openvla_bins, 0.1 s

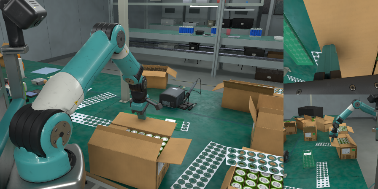R 1 105 1125, 10 82 57, -39 56 -73, 0. Camera 692, 0 -93 -37

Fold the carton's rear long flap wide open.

122 130 114 122 127 130 4
